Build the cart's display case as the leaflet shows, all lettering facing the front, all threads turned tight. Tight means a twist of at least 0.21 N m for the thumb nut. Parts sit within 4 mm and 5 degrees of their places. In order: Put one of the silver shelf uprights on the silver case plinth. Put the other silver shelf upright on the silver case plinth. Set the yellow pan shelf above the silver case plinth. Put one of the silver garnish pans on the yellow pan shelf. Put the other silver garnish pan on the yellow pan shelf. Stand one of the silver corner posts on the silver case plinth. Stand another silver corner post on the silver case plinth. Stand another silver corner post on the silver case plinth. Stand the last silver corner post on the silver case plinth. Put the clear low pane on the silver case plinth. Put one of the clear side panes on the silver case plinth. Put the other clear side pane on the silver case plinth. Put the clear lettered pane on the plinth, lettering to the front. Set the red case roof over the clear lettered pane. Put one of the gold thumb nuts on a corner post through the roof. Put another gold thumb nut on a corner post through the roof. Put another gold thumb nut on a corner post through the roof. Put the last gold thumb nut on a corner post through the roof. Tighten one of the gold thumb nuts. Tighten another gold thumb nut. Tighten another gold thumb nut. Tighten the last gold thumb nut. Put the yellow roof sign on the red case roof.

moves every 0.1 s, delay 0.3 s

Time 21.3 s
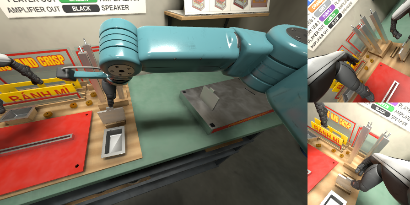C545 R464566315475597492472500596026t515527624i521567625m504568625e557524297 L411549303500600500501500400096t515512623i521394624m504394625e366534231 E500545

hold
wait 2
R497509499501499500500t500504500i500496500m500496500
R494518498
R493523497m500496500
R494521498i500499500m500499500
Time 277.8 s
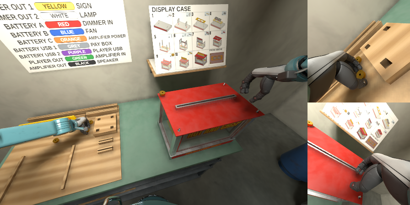C545 R590570328500600500499500600036t515521624i521572625m504572626e634546250 L393657341500600500526500403032t515477624i521430625m505429625e378563264 E500545

Lt500501500i499500500m499504500
Li500499500m500504500
Lt500495499i500503499m501500500
Lt501488497i500508498m500501499
Lt501486497i500509498m500501499
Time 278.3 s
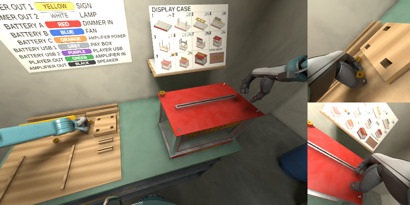C545 R590570328500600500499500600036t515521624i521572625m504572626e634546250 L393657341500600500526500403025t515474625i521435626m504434625e378563264 E500545

Lt501488497
Lm500503499
hold
hold
L501487500i499508498m500504499
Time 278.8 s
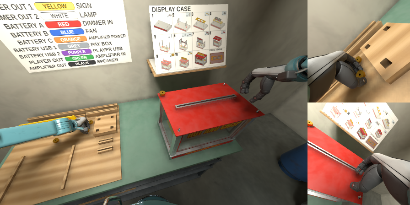C545 R590570328500600500499500600036t515521624i521572625m504572626e634546250 L393657341500600500526500403023t515473624i522436625m504434625e378563264 E500545

L503473500500502500500t501488497i499509497
L513465499500505500500
L525464496500508500500t501487497
L536465495500511500500t501485496i499510497m501504498
L542467494500512500500e498486501
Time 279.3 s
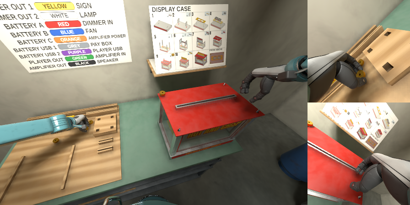C545 R590570328500600500499500600036t515521624i521572625m504572626e634546250 L394649341499600500524500403022t515473624i521436625m504434625e377560263 E500545

L545469493499511500500t502485496
L547471492499511500500
L548472492499511499500
L548472492500511499500
L548474491500511499500e508492515
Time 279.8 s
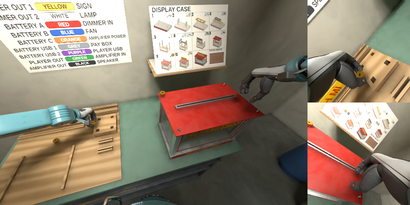C545 R590570328500600500499500600036t515521624i521572625m504572626e634546250 L415632338499600500505500400022t515473624i521436625m505434625e374553261 E500545

L549474491500511500500
L548474490499511500500
L548474489499511500500
L548474489500511499500
L548474488500510499500e520488524
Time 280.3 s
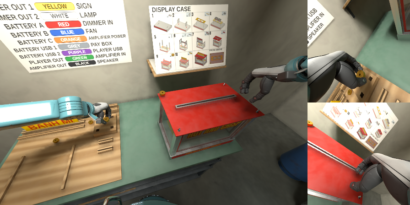C545 R590570328500600500499500600036t515521624i521572625m504572626e634546250 L441617333500600500484500401022t515473624i521436625m505434625e378549268 E500545

L548475487500510500500
L548476487500511500500
L549476486500511499500
L548476486500510499500
L548477484500510500500e534486523
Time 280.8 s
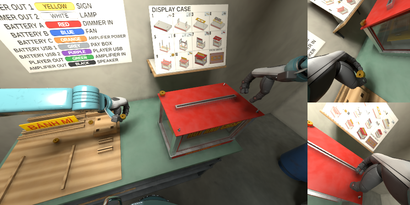C545 R590570328500600500499500600036t515521624i521572625m504572626e634546250 L467603327500600500465500406022t515473624i521436625m505434625e387544280 E500545

L548478483500511500500e536484521
L549480482500511500500e537486519
L548482480500510499500e541490517
L547484479500510499500e540490514
L545487479500509500500
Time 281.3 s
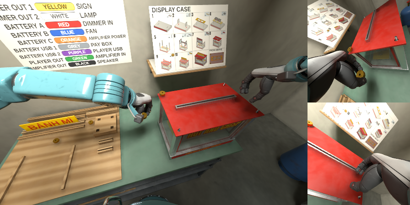C545 R590570328500600500499500600036t515521624i521572625m504572626e634546250 L493592319500600500447500415022t515473624i521436625m505434625e404538293 E500545

L540491479500508500500
L534496481500507500500
L527497485500506499500
L520498488500504499500
L513499491500503500500
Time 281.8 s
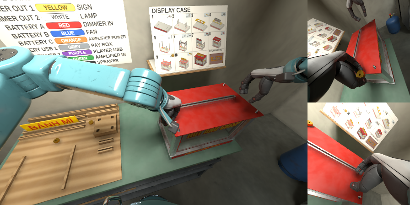C545 R590571328500600500499500600036t515521624i521572625m504572626e634546250 L516585308500600500434500425022t515473624i521436625m505434625e426534301 E500545

L508500494
L504500498
hold
L500500500
hold
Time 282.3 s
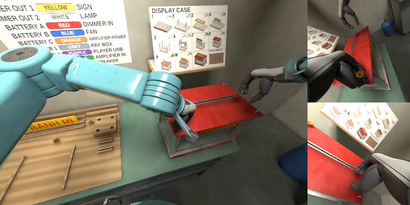C545 R590571328500600500499500600036t515521624i521572625m504572626e634546250 L525585303500600500430500429022t515473624i521436625m505434625e435533302 E500545

hold
L500502499
L500504499
L500505499
L500505499
L500507499
L500508499
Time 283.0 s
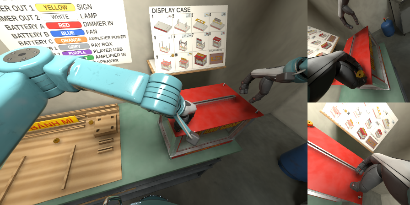C545 R590571328500600500499500600036t515521624i521572625m504572626e634546249 L525586303500600500430500429022t515473624i521436625m505434625e436534302 E500545

L500506500
hold
hold
hold
L500502500t503485496e501498500
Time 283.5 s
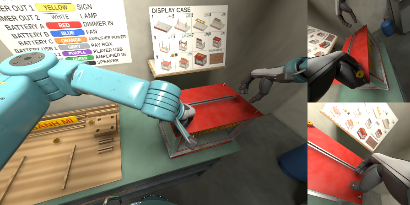C545 R590571328500600500499500600036t515521624i521572625m504572626e634546249 L525589302500600500430500429022t515473624i521436625m505434625e436536303 E500545

L500504500t502489497i500508498m500503499e501498500
Lt501496499i500503499m500501499
Lt499500500i500499500m500499500
L500501500t500501500i500498500m500498500
Lt500502500i500498500m500498500
Lt500502500i500498500m500497500
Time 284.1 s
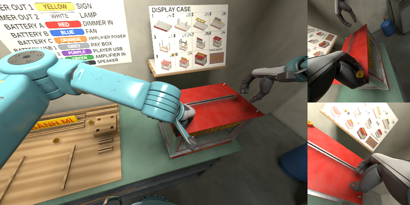C545 R590570328500600500499500600036t515521624i521572625m504572626e634546249 L525590302500600500430500429023t515473624i521436625m505434625e436535302 E500545

Lt500504500i500494500m500496500
hold
Lm500497501
Li500498500
hold
hold
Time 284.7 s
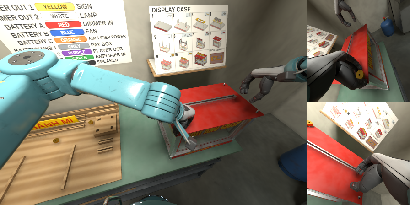C545 R590570328500600500499500600036t515521624i521572625m504572626e634546250 L525590302500600500430500429033t515478624i521430625m504429625e436535302 E500545

Le498510501
Le500527501
Le501538500
Le502542498
Le504542496
Le507541494
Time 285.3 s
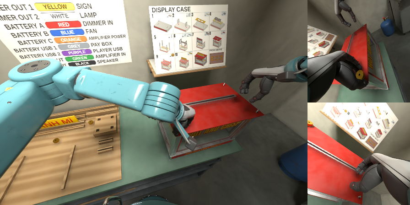C545 R590570328500600500499500600036t515521624i521572625m504572626e634546250 L525590302500600500430500429036t515479624i521428625m504428625e436540303 E500545

Le509540491
Le511538489
Le513537487
Le511527489
hold
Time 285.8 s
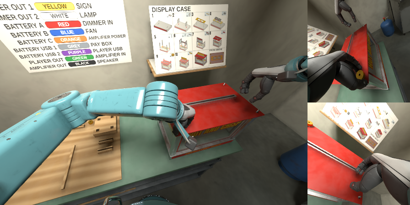C545 R590570328500600500499500600036t515521624i521572625m504572626e634546250 L525590302500600500430500429036t515479624i521428625m504428625e439562300 E500545

hold
hold
L500483500e500481508
L498467501t500503500i500497500m500497500e499463514
L486467505499497499500e486464512
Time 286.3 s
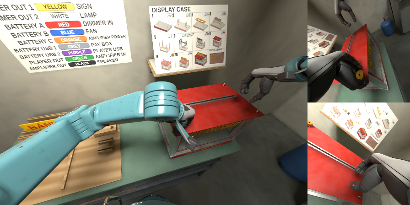C545 R590570328500600500499500600036t515521624i521572625m504572626e634546250 L525590303500600500430500429036t515479624i521428625m504428625e443573296 E500545

L471479510497494498500e472481505
L458495515496492498500
L451509517496491499500
L449518517497491500500
L449521516497491501500
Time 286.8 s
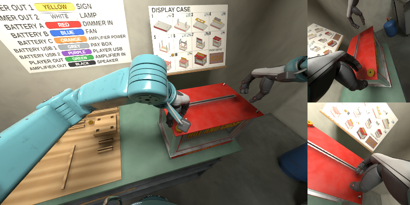C545 R590570328500600500499500600036t515521624i521572625m504572626e634546250 L517578305502600498434500425041t515481624i521425625m504425625e437561300 E500545

L449522515497492501500
L449522514498492501500
L449523513498491501500
L449523512498491501500
L449523512498492501500
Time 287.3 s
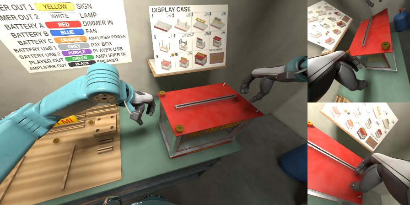C545 R590570328500600500499500600036t515521624i521572625m504572626e634546249 L489588313503600492447495415041t515481624i521425625m504425626e411568292 E500545

L449523511498492501500
L449524510499491501500
L449523509499491501500e469491466
L449523508499491502500
L449523508499491501500
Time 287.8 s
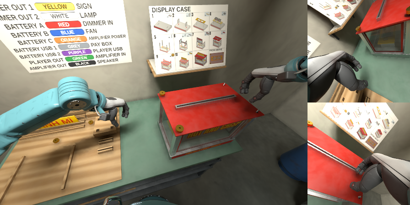C545 R590570328500600500499500600036t515521624i521572625m504572626e634546249 L462600319503599489461491408041t515481624i521425625m504425626e389570274 E500545

L448523507500491501500
L448523506500492501500
L448523506500492501500
L448523505500491501500
L448523504500491501500
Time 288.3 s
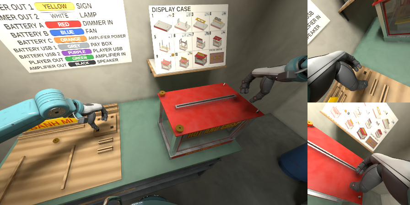C545 R590570328500600500499500600036t515521624i521572625m504572626e634546250 L434612323503599489477490403041t515481624i521425625m504425626e375565256 E500545

L448523504501491501500
L448523503501491502500
L448523502501491502500
L448523501501491501500
L448522500502491501500
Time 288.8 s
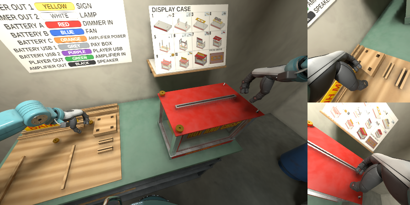C545 R590570328500600500499500600036t515521624i521572625m504572626e634546250 L406625325504599489493490401041t515481624i521425625m504425625e369559244 E500545

L448522499503491502500
L448522498503490502500
L448523497503490502500
L449522496504490502500
L456519495504491502500
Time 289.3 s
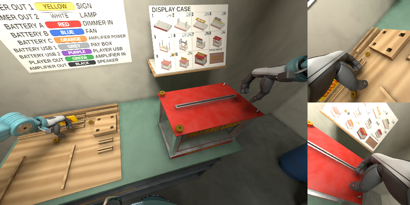C545 R590570328500600500499500600036t515521624i521572625m504572626e634546250 L378637325503600493510493401041t515481624i521425625m504425626e368557239 E500545

L466515495504493502500
L481509498
L493503499
hold
hold
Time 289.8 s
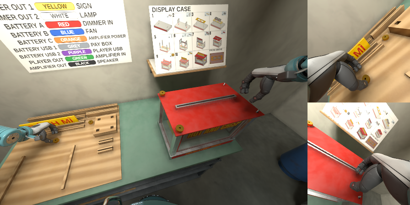C545 R590570328500600500499500600036t515521624i521572625m504572626e634546250 L355647323501600500525500403041t515481624i521425625m504425626e368560239 E500545

hold
L500511501
L499521501500499501500e505512508
L500524500
L500520500500500500500
L500513500
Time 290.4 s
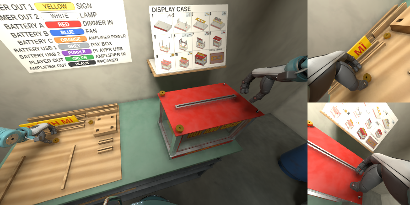C545 R590570328500600500499500600036t515521624i521572625m504572626e634546250 L354649323500600500525500403041t515481624i521425625m504425625e369562239 E500545

hold
L500500500
Lt500497500i500503500m500503500
Lt500495500i500505500m500505500
Lt500495500i500505500m500505500
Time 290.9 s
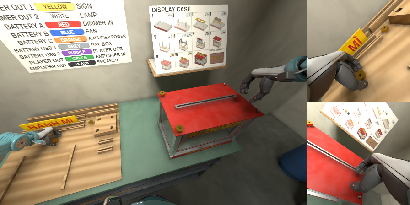C545 R590570328500600500499500600036t515521624i521572625m504572626e634546250 L354657323500600500526500403041t515481624i521425625m504425625e371567242 E500545

Lt500496500i500505500m500505500
Lt500496500i500505500m500505500
Li500505500m500505500
Lt500496500i500505500m500505500
Lt500499500i500505500m500506500
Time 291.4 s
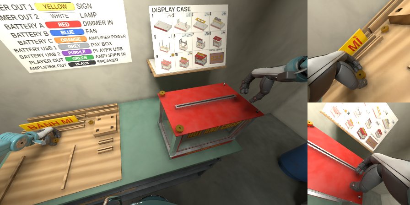C545 R590570328500600500499500600036t515521624i521572625m504572626e634546250 L354657323500600500526500403031t515477624i521430625m504430625e371567242 E500545

Lt500497499i500502499m500501499
Lt501490497i499505498m500502498
Lt502483496i499507497m500503498
Li499509497
Lm500505498
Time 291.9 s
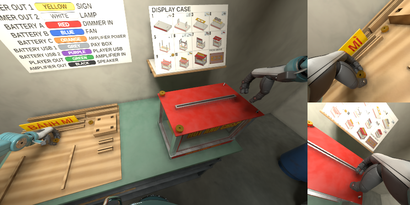C545 R590570328500600500499500600036t515521624i521572625m504572626e634546250 L354657323500600500526500403025t515476625i521436626m504436626e371567242 E500545

Lm500506498
Lt501486496
hold
hold
L500486500
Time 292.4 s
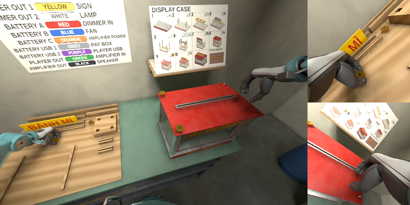C545 R590570328500600500499500600036t515521624i521572625m504572626e634546250 L354657323500600500526500403022t515473624i521435625m504435625e371567242 E500545

L503473501
L513466504499503501500
L526466507497505500500
L537468509497506500500
L544470510498507500500
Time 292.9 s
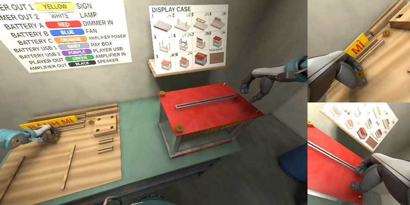C545 R590570328500600500499500600036t515521624i521572625m504572626e634546250 L355650323500600500525500403022t515473624i521435625m504435625e370563241 E500545

L547473510499507500500
L549475509500507499500
L550477508500508499500
L551479507500508499500
L551480507501507499500
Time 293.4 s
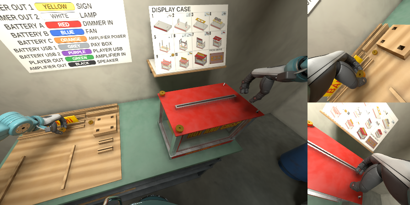C545 R590570328500600500499500600036t515521624i521572625m504572626e634546250 L377634328499600496514497401022t515473624i521435625m504435625e368557240 E500545

L552480506501507499500
L552480505500507499500
L552481504500507499500t500486496
L552481504501507499500e511511522
L552481503501506500500
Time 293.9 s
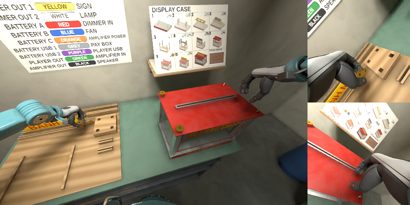C545 R590570328500600500499500600036t515521624i521572625m504572626e634546250 L404622332500600498500498400022t515473624i521435625m504435625e370560245 E500545

L552481502500506500500
L552482501500507499500
L552482502500507499500
L552482501500507499500
L552481500500506500500
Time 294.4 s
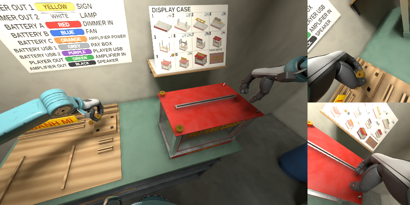C545 R590570328500600500499500600036t515521624i521572625m504572626e634546250 L432612334500600498488498401022t514473624i521436625m504435625e376567257 E500545

L552481500501506500500e531504534
L552481499501506500500e533501533
L552481498500506500500e536500532
L552481498500506499500e539498530
L552482498500506499500e541496528
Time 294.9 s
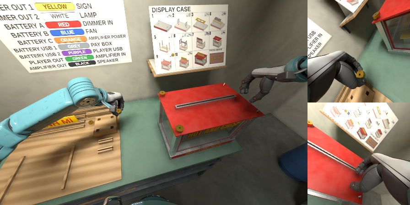C545 R590570328500600500499500600036t515521624i521572625m504572626e634546250 L460602335500600499476499403022t514473624i521436625m504435625e391573274 E500545

L552481497500506500500e543493526
L552482496500506500500e545491523
L553482495500505500500e545490520
L552482495501505500500
L552482495501505500500
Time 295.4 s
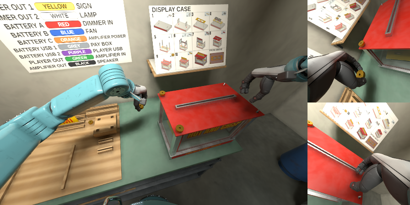C545 R590570328500600500499500600036t515521624i521572625m504572626e634546250 L488592334500600499466499406022t514473624i521436625m504435625e412571291 E500545

L552483494500505499500
L551485493500505499500
L549486493501505500500e542482504
L543488494501505500500e534476503
L537490494501504499500e525472503
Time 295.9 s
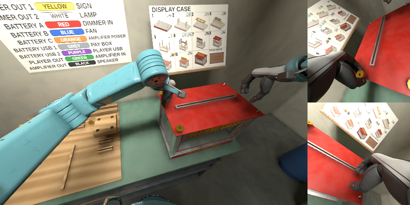C545 R590570328500600500499500600036t515521624i521572625m504572626e634546250 L516583331500600499457499410022t514473624i521436625m504435625e437564299 E500545

L529492495e519474502
L522494496500502499500e515480500
L515496498e510484500
L509498499e505489500
hold
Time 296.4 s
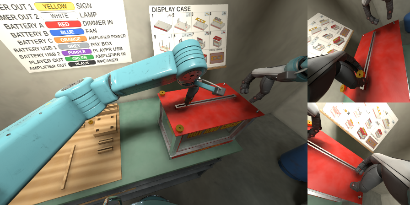C545 R590570328500600500499500600036t515521624i521572625m504572626e634546250 L537578328500600500451500413022t514473624i521436625m504435625e454552301 E500545

L501499500
hold
hold
B501496497
B505487490
B510474480
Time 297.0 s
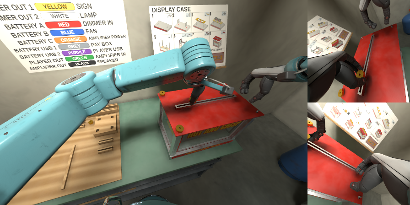C545 R590570328500600500499500600036t515521624i521572625m504572626e634546250 L540577328500600500450500413022t514473624i521436625m504435625e457548301 E500545

B514462470
L504501501500500501500 B518452463
B520447459
B520445457
B518448459
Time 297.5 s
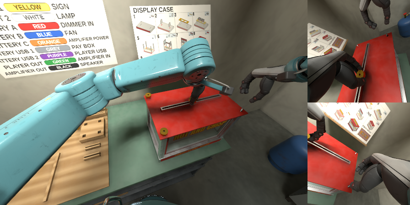C545 R590570328500600500499500600036t515521624i521572625m504572626e631546250 L540577328501600500450500413022t514473624i521436625m504435625e453548299 E500545

B516454464
B513463471
B510475480
B505489490
hold
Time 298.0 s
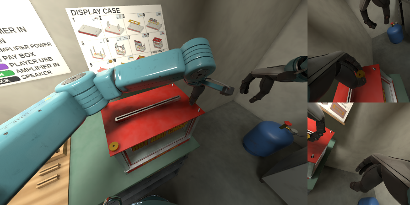C545 R590571328499600500499500600036t515521624i521572625m504572626e631546250 L540577328500600500450500413022t514473624i521436625m504435625e453547299 E500545

hold
hold
hold
hold
hold
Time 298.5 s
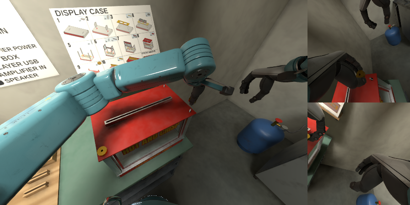C545 R590570328500600500499500600036t515521624i521572625m504572626e635546250 L540577328500600500450500413022t514473624i521436625m504435625e457547301 E500545

hold
hold
hold
L501510499e498501500
L502519499500501500500e496499501
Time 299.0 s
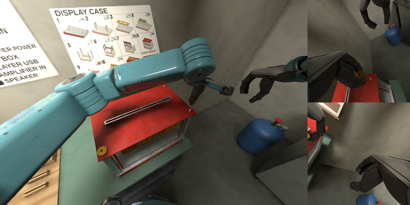C545 R590570328500600500499500600036t515521624i521572625m504572626e634546250 L540577328500600500450500413022t514473624i521436625m504435625e457548301 E500545

L502518499e497498501
L501512500e498497501
L501506499
hold
hold
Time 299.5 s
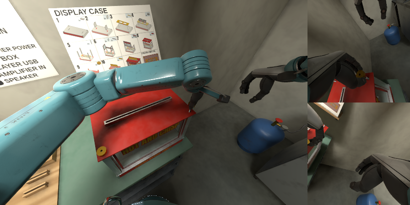C545 R590570328500600500499500600036t515521624i521572625m504572626e634546249 L541583328500600500450500414022t514473624i521436625m504435625e456547301 E500545

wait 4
L499500500
hold
hold
hold
L500501500
L499504499e498494501
L499505499e497492501
L499504500t502486496i500508498e498495500
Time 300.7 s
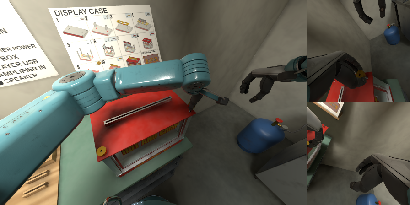C545 R590570328500600500499500600036t515521624i521572625m504572626e634546250 L541584327500600500450500414022t514473624i521436625m504435625e455547301 E500545

L500507499e499497500
L500509499e499499500
L500506500e499500500
Le500500500
hold
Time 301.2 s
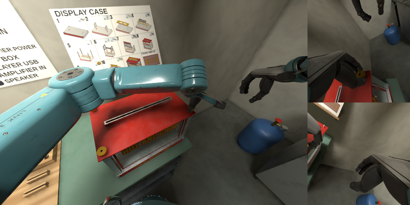C545 R590571328500600500499500600036t515521624i521572625m504572626e634546250 L540588327500600500450500414022t515472624i521435625m504435625e454545302 E500545

hold
L500502500
L500504500t501490497i500507498m500505498
Lt500496499i500502499m500502499
L500501500t500501500i500499500m500499500
Lt500501500i500498500m500498500
